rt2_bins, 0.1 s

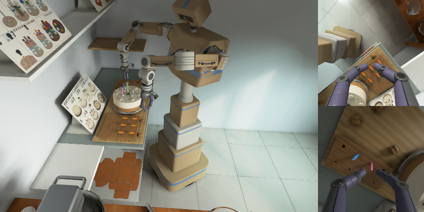R 337 -473 948, 0 0 -100, 2 100 0, 21, tips 0 -19 146, 0 19 147. L 435 183 1121, 0 0 -100, 94 35 0, 12, tips 0 15 146, 0 -14 147. Base. Camera 835 1044 1893, -38 -68 -62, -88 47 3

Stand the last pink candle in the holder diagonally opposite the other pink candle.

0 130 128 128 128 128 128 212 128 128 128 128 128 128 128 128 128 128 128 128 232 128 128 128 128 128 128 128 128 128
